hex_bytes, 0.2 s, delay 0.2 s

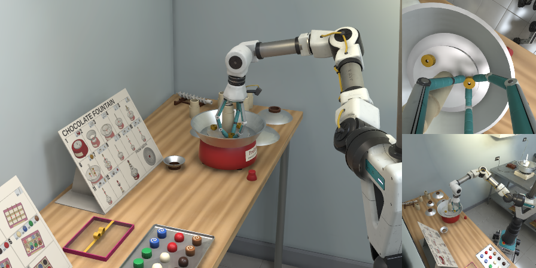R 111 955 2082, -6 100 6, -36 4 -93, 19, tips 0 -15 198, 14 8 199, -14 7 199. Base. Camera 1078, 0 42 91, 100 0 0

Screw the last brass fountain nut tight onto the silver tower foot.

7FA80D80081580A920FB08008008007E37F37FD8127F27F2800800800
